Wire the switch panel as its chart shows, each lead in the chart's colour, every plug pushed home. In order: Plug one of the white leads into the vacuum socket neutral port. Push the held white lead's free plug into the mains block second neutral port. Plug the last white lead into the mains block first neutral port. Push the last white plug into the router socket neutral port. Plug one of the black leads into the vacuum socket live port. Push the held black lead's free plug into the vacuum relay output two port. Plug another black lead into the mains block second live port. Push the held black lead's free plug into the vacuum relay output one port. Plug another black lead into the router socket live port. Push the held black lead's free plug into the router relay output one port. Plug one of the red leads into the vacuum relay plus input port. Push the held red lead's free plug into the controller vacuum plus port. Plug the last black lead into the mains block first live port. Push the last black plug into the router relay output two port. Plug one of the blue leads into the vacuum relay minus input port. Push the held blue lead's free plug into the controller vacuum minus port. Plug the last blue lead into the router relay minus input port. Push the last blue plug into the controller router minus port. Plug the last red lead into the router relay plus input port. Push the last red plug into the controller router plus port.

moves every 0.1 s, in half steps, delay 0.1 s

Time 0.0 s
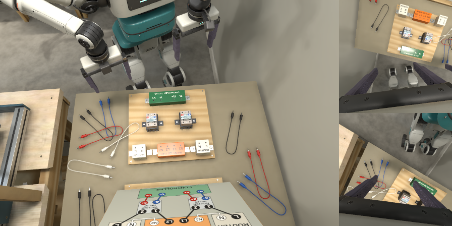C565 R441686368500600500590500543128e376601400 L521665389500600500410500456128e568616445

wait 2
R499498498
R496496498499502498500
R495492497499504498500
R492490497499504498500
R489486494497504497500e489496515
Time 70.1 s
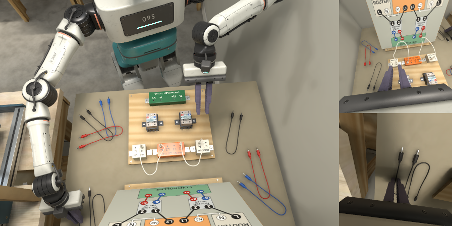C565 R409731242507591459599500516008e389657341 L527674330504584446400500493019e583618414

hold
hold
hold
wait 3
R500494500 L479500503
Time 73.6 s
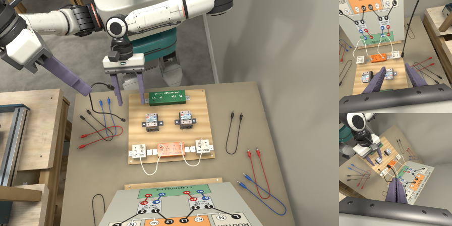C565 R454609319549587489556460427002e382604360 L464676340504584446400500492070e534609392

R544484536516492470500
R536488527513492473500
R530490522510494478500
R523494517508494482500
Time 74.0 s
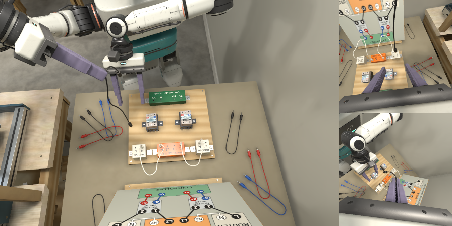C565 R462606325565576501551457426002e379609359 L464676340504584446400500492070e534609392

R519496513507496486500
R512496508503496492500
R507496505500498494500
hold
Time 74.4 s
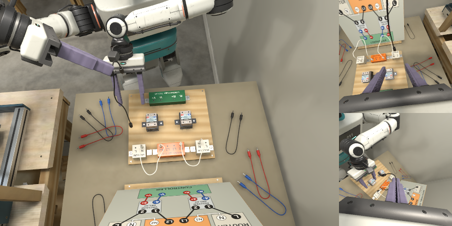C565 R465605327570571504550455426002e378611358 L464676340504584446400500492070e534609392

R501502502502500499500
hold
R502500499
hold
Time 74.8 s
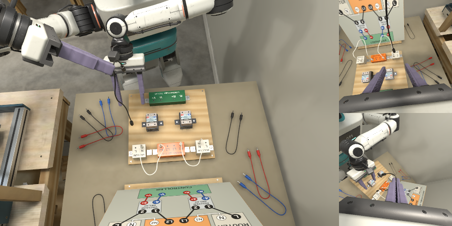C565 R465605328571571505550455426002e378611358 L464676340504584446400500492070e534609392

hold
hold
hold
hold
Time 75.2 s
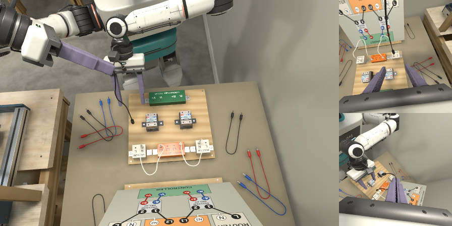C565 R466605327571571505550456426002e378611358 L464676340504584446400500492070e534609392

hold
hold
hold
hold
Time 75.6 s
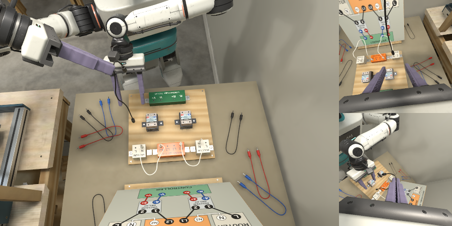C565 R466605327571571505550455426002e378611358 L464676340504584446400500492070e534609392

hold
hold
hold
hold
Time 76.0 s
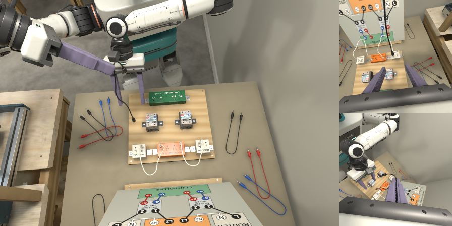C565 R466605327571571505550455426002e378611358 L464676340504584446400500492070e534609392

hold
hold
hold
hold
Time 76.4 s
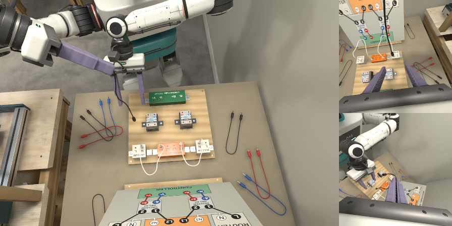C565 R466605327571571505550455426002e378611358 L464676340504584446400500492070e534609392

hold
hold
L506502476500500500470
L512504455500502500464
L511506448
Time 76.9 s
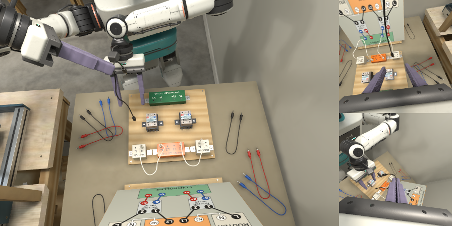C565 R465605328571571505550455426002e378611358 L465676337504584446400500493070e534610391

L506504449500500500500
R498500501 L505504454
L504504462500500500500
L502502477
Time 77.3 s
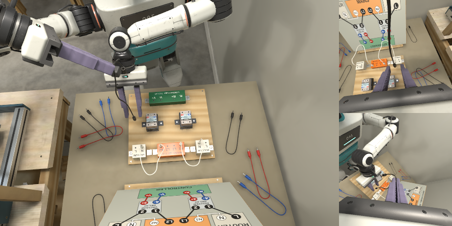C565 R465605328571571505550455426002e378611358 L466677328504584446400500493034e533613390

hold
L500500500
L500500500500500500466
hold
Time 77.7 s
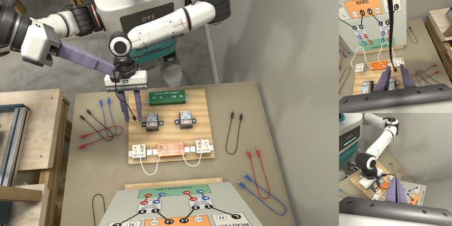C565 R465605328571571505550455426002e378611358 L466678325504584446400500493034e533614389

hold
hold
hold
hold
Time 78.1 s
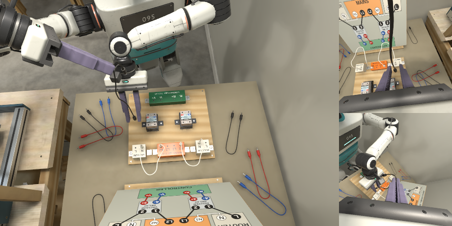C565 R465605328571571505550455426002e378611358 L466678325504584447400500493017e533614389

hold
hold
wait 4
R495524485 L496510483498504501500
R492550470e480524499 L490520464498508501500
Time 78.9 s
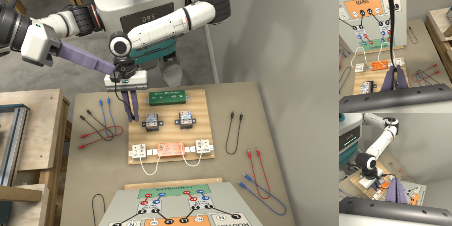C565 R465605327571571505550455426002e377612357 L466678324504584446400500493011e533615389

R486572454 L483534443499510498500
R484582448 L481546435497510500500
R486586454 L483562443496510501500
R491586468 L489574459496508501500
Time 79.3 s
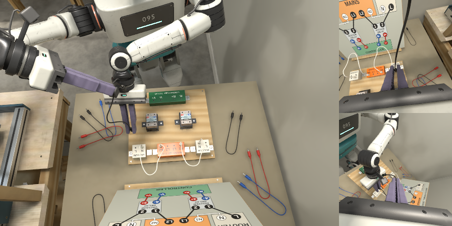C565 R463622318571570505550456426002e372621356 L463686312500584446400500500011e528623385

R496584483 L494580478
R498580494e471534509 L496580493500502500500
R499568498e475526511 L499570498
R500552500 L500554500
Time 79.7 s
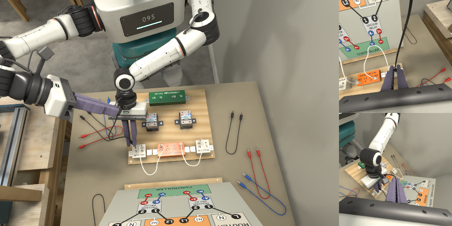C565 R462640314571571505550455426002e366629357 L462703308498583445400500503011e526632382

R500540500 L501540502e505532493
R500528500 L501528502e505532493
R498514501 L500514500
L500504500
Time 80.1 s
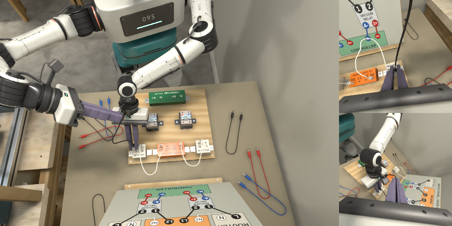C565 R462647314571571505550455426002e364631358 L462711308498583445400500503011e527638381

R500500500
hold
hold
hold
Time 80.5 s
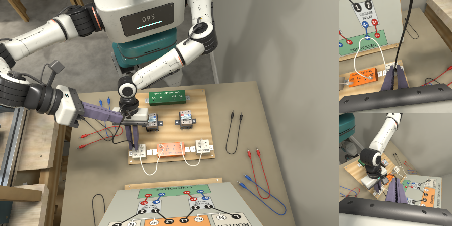C565 R462648314571571505550455426002e364631358 L462712308498583445400500503011e527638381

L502502499
L502506499
L502510499502500499500
L500512500
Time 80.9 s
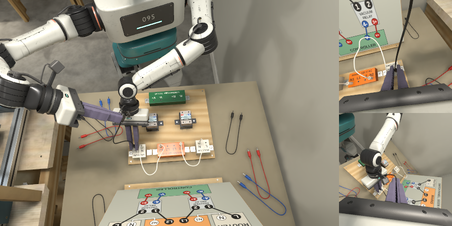C565 R462648314571571505550456426002e364631358 L462712308498583445400500503011e527638381

L500512500
L500514500
L502516499
L502518499
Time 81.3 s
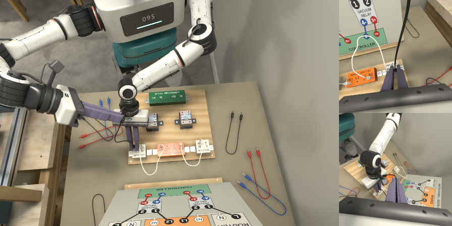C565 R462647314571571505550455426002e364631358 L462714308499584445400501503011e526639381

L502516499
L502518499e500520497
L502522499e503526497
L502526499e503530497
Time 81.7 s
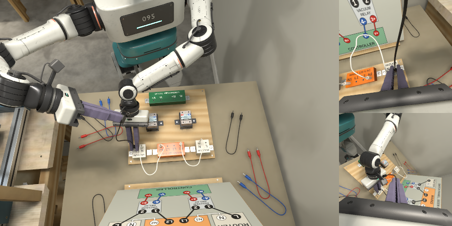C565 R462647315571571505550455426002e364631358 L462715308499583445400501503011e526641381

L502524499
hold
hold
hold
L502510499500500500510
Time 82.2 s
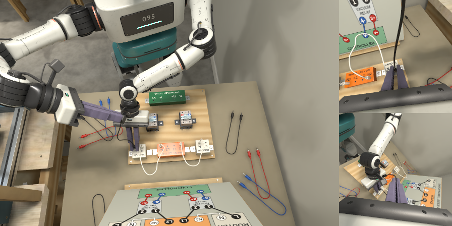C565 R462647315571571505550455426002e364631358 L462716308499583444400501503011e527644380

L502502499500500500508
L502500499
hold
hold
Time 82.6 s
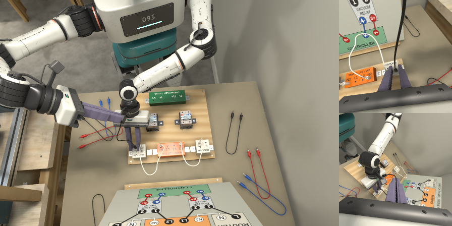C565 R462648314571571505550456426002e364631358 L462716308499583444400501504021e527643380

L500498503
L499484511
R501502502 L500468521501500502500
R504508507 L503458531
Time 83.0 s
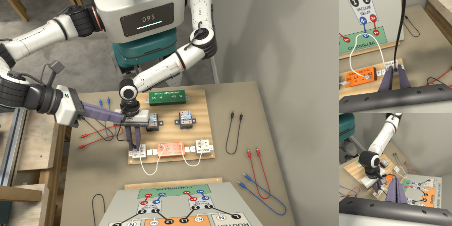C565 R462648314571571505550455426002e364631358 L462714310498583445400500503019e529641381

R509518513 L507452539
R514526519 L510442552
R517532522 L512434563
R518534524 L516428571
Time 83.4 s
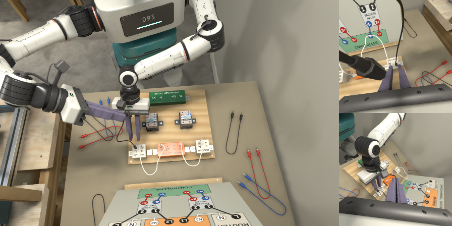C565 R464651317571571505550456426002e363633358 L463704318498583445400500504019e533634382

R519536525 L517426575503500500540
R519536525 L520428578503498500540
R518534527 L523432578502494499540
R517532525 L526440576502490499540
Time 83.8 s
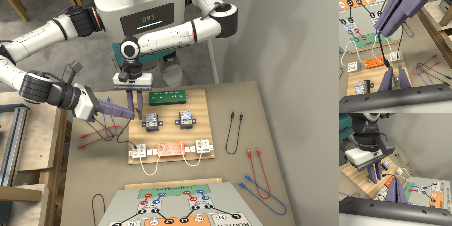C565 R468660323571571505550455425002e361636359 L467686336498583445400499503019e543621388

R517530522 L528450569502486499533
R514526517 L524466556502488499500
R509518513 L517478538502490499500
R504510507 L509490519
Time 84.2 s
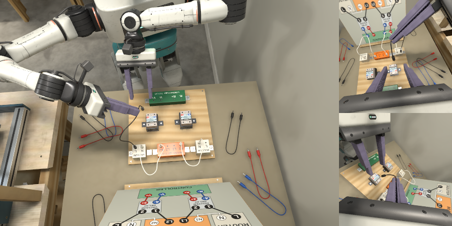C565 R472666328571571505550455426002e360637360 L473677350503583445400500495060e546614391

hold
hold
L500500500
hold
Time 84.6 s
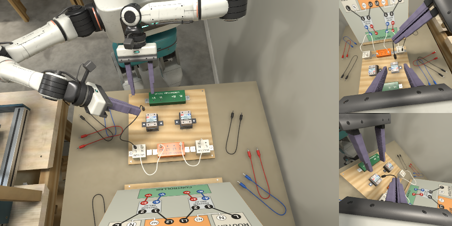C565 R472667328571571505550455426002e360637360 L473676351504584445400500493060e545614392

hold
hold
L499512480513500502474
L499522459524500506468
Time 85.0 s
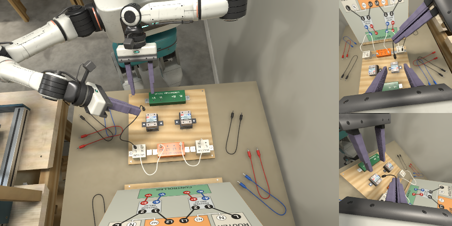C565 R472666328571571505550455426002e360637360 L473676351504584446400500493060e546615391

L499526450524500506500
L501524452518500503500
L500518455510500502500
L501514462504500502500
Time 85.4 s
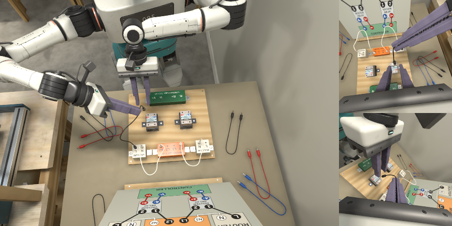C565 R472667328571571505550456426002e360637360 L473681341501592460400498493028e545620388

L502506477
L501502492
hold
L500500500500500500472
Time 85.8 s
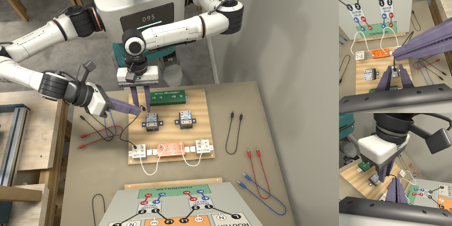C565 R472666328571571505550455426002e360637360 L474683336500592462400497493028e544623387

hold
hold
hold
hold
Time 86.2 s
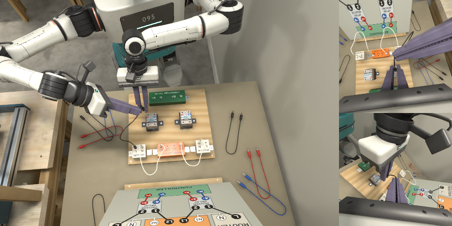C565 R472667328571571505550455426002e360637360 L474683336500592462400497493011e544623387

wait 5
R499510498 L500506497494500500500
R499520496 L502512493490500498500
R498530494 L503518492486500496500
R498538494e495504504 L504524489483500496500
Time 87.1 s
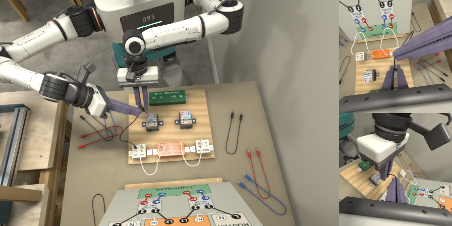C565 R472669328571571505550455426002e360639360 L474684335502590457400498493011e544623387

R496550495501502502500 L504534489482500497500
R495558494 L503542492485500497500
R493566498 L503548495490500498500
R493566501 L500550497
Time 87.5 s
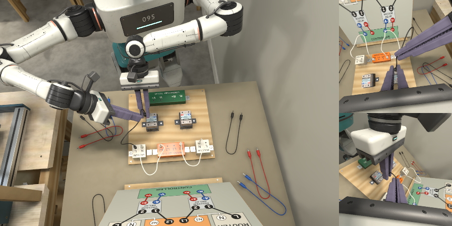C565 R471681326570571505549456425002e358642361 L475692333504585447400500493011e544625386

R491562502 L500546497499500498500
R491556502503502500500 L500542500
R493548501 L500536500
R494540500 L500528500
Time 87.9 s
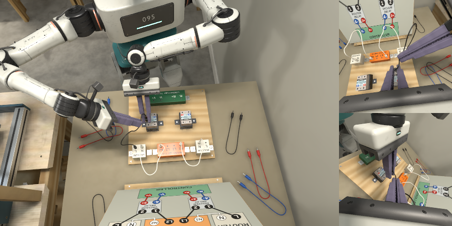C565 R469694327571571505549457424002e357646362 L475702333505584446400501493011e543630384

R496530501 L500520500
R498522501 L500518500
R498518501 L500516500
R500514500 L500514500
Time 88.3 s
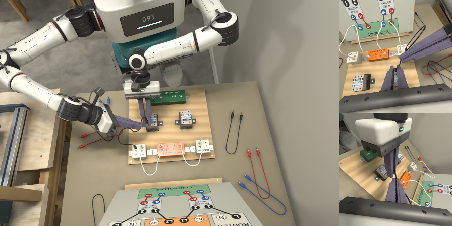C565 R468700327570571505549457424002e357647362 L475707333505584446400501493011e543632384

R500508500
hold
R500500500
hold
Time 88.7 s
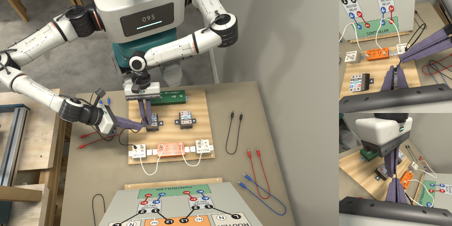C565 R468701327570571505549457424002e357647362 L475708333504584446400501493011e543633384

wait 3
L500502500
L502508499503500500500
L500512500504502502500
L500512500
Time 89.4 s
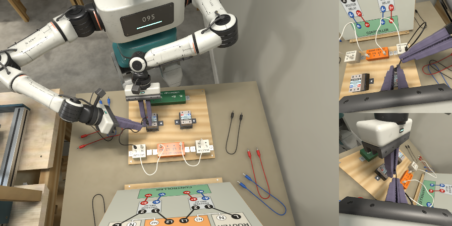C565 R468701327570571505549457424002e357647362 L475710333504585447400500493011e543633384

L500512500
L500512500
L502514499
L502516499
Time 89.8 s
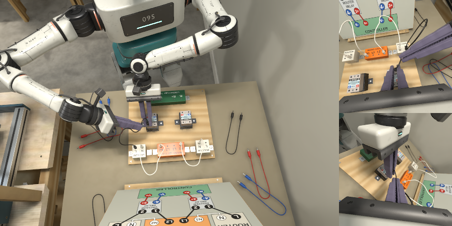C565 R468701327570571505549457424002e357647362 L475711333503585447400500494011e543634383

L502516499
L502520499
L502522499
L502526499
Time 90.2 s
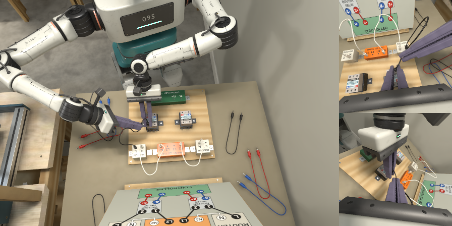C565 R468701327570571505549457424002e357647362 L475713333503584447400500494011e543635383

L502520499
hold
L500502497500500500500
L500502497502500499500
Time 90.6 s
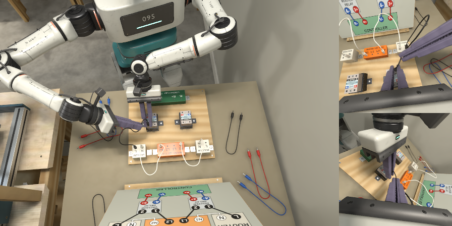C565 R468701327570571505549457424002e357647362 L475713333503584446400500494011e543635383

hold
hold
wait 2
R500500500500500500513 L502502499500500500510
L500500500500500500508
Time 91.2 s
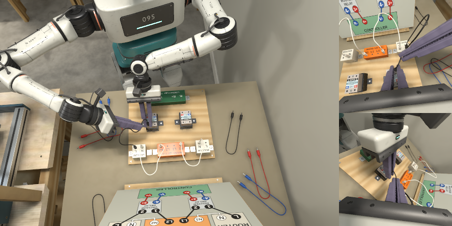C565 R468701327570571505549457424002e357647362 L475713333504585447400500494011e543635383

hold
hold
R497498500 L500498500
R480488499
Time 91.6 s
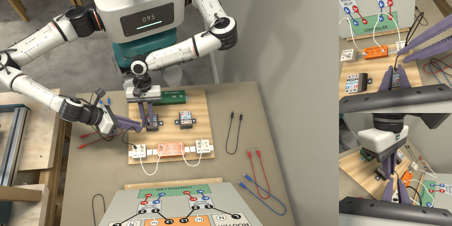C565 R468701327570571505549457424015e357647362 L475713333504585447400500494019e543635383

R462476496 L498496501
R440460489504504502500 L499482511498500501500
R425448480508512506509 L498464523
R426446464516526512500 L499448530497500500500
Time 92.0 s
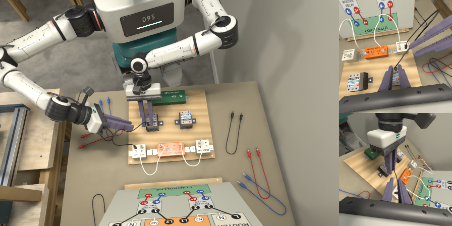C565 R456693325569572504546460421015e351647369 L475709335503584446400500494019e544633384

R434450446524540519500 L499438533497500500500
R449458435528550520500 L499420535
R462466432528556520500 L498404541
R467478431525558520500e528472468 L498398541
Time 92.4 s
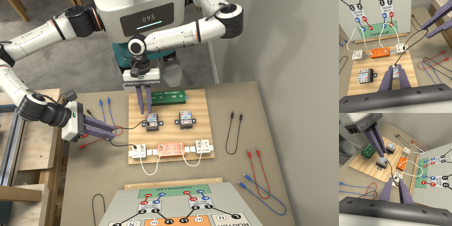C565 R445684313560580498524479405024e352644368 L474695342503584445400499494019e545626386

R465488429524558519500e529472469 L499406538
R464504428522560516500e527476474 L499428530
R466518427519560516500 L499450520
R466534424515562514500 L499474508
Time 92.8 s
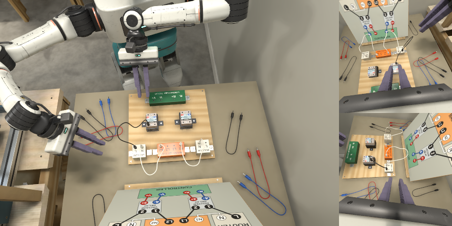C565 R438683298546588489481498402024e358639362 L474677350503584445400499494019e547615391

R466550421512562514500 L500492503
R466564418509564511500
R466572418508564509500
R465578417504564507500
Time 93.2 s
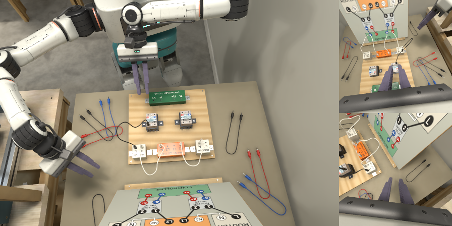C565 R431694281531593480438503421024e365638356 L474674350503584445400500494019e547614392

R466580418501564507500
R467576423498560504500
R471568430497554503500
R477554446496542501500e537512476
